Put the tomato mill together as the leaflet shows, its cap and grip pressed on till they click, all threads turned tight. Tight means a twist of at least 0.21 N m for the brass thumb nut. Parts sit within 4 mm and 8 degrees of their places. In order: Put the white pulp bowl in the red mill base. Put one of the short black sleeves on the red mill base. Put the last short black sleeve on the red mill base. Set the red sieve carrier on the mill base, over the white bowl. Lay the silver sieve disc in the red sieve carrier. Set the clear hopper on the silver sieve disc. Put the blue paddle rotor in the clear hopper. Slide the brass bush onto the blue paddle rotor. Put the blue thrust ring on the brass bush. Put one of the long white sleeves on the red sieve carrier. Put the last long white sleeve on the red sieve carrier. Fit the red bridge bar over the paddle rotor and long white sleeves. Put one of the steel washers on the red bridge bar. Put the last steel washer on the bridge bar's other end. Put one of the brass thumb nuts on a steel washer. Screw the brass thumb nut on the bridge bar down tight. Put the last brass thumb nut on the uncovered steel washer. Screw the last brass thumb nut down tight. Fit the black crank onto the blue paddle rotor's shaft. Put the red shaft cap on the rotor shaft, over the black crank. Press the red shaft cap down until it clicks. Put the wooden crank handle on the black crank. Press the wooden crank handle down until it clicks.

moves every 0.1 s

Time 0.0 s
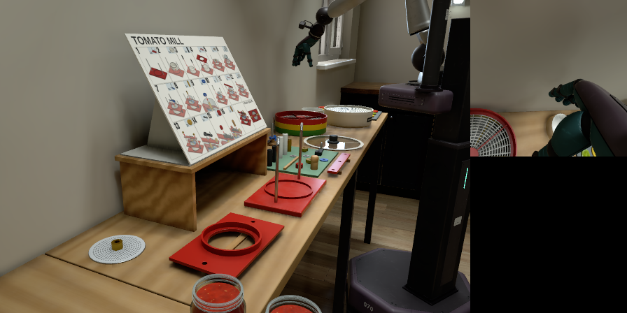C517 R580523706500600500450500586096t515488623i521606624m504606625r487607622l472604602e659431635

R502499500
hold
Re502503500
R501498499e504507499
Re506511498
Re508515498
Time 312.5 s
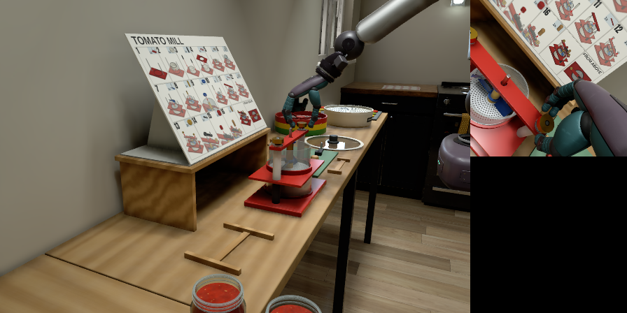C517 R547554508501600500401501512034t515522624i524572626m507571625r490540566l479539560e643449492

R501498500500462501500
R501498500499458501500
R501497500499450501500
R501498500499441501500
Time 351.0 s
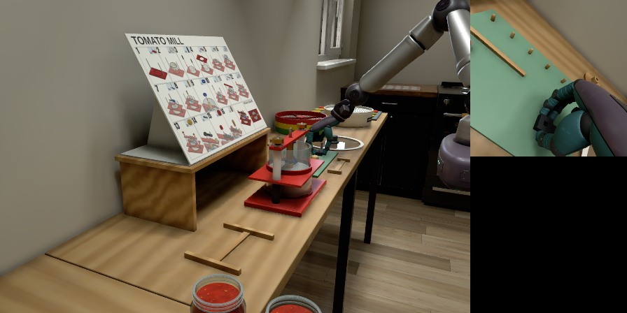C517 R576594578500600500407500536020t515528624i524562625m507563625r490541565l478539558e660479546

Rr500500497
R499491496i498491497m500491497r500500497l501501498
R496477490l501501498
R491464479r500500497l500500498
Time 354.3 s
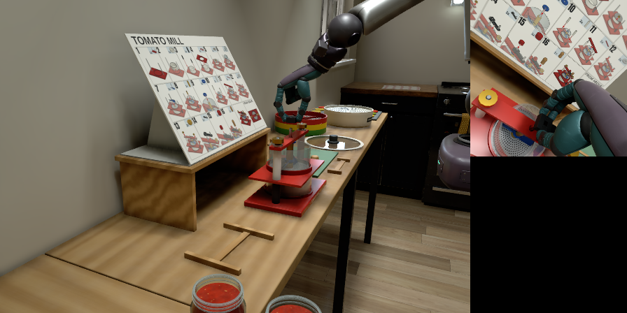C517 R536545487500600500411500545019t515529624i525562626m507563626r490543556l478542551e638449490

hold
hold
R501499500501500500500
R501501500501502501500
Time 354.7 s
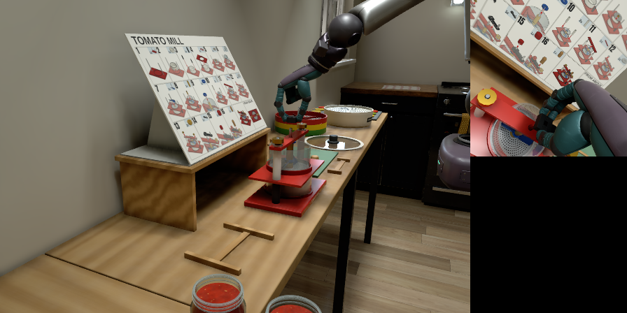C517 R536545488500600500411500545019t515529624i525562626m507563626r490543556l478542551e639449490

R500503500501504501500
R499505501500505501500
R499506501500504501500
R500506501
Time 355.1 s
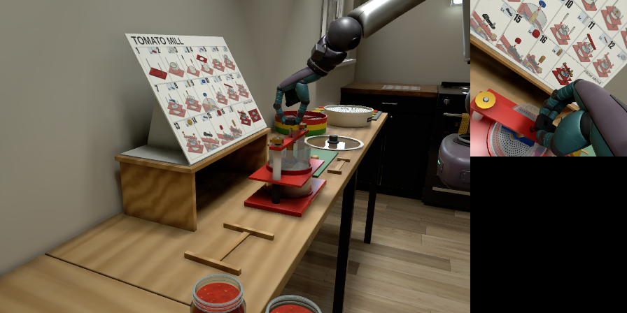C517 R536547488499600501413499549019t515529624i525562626m507563626r490543556l478542551e637450490

R501507501
R502506500
R502507500
R502506500
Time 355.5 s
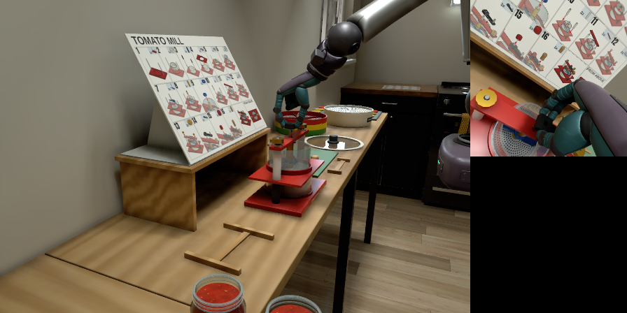C517 R536549488499600501413499550019t515529624i525562626m507563626r490543556l478542551e635450490

R502507500500499500500
R502507500
R502507500500499500500
R501506501
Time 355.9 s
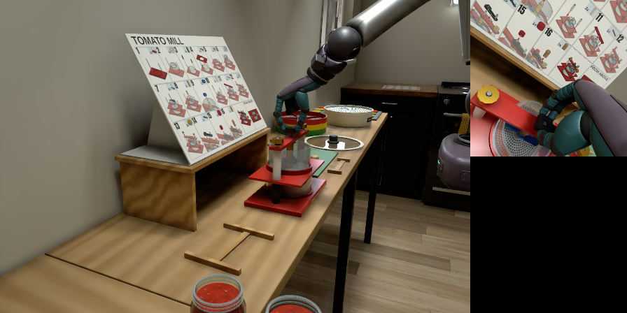C517 R536552488499600501413499549019t515529624i525562626m507563626r490543556l478542551e634450490

R501506501500499500500
R501506500
R501505500500499500500
hold
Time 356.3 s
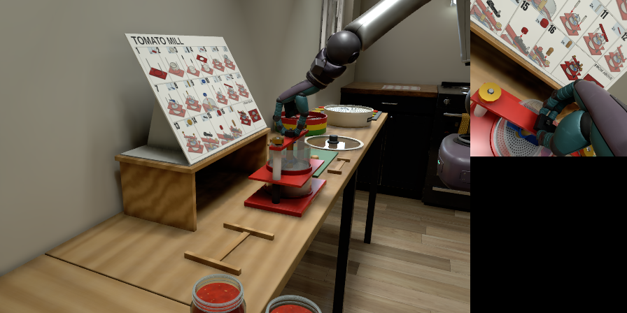C517 R536554488499600501412499548019t515529624i525562626m507563626r490543556l478542551e632451491

hold
hold
Rt502514496i498494498m499493497
Rt501505499i499498499m500497499
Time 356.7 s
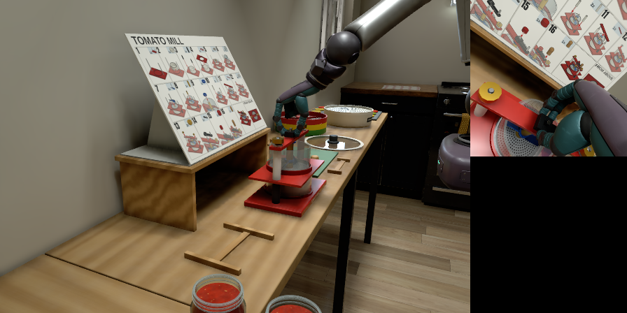C517 R536554488499600501412499548019t515528624i524562626m506563626r490543556l478542551e632451491

Rt500499500i500501500m500501500
Rt500497500i501503500m500503500
Rt500496500i501505500m500505500
Rt500492500i500509500m500509500r500498503l500499503
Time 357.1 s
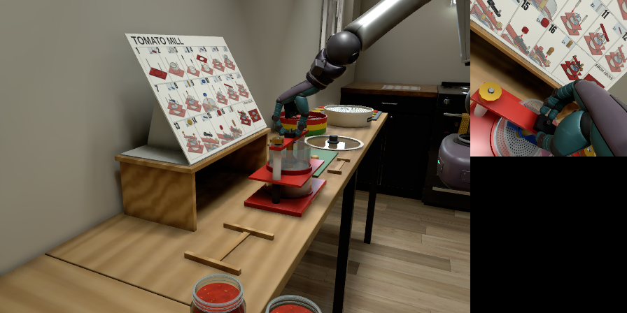C517 R535554488499600501412499548027t515524624i525567626m507567626r490543556l478542551e632451491

Rt500496500i499507500m500507500r500498506
Ri499504500r500499504l501498506
Rm500500499r500501505
Rr500500505l500500503
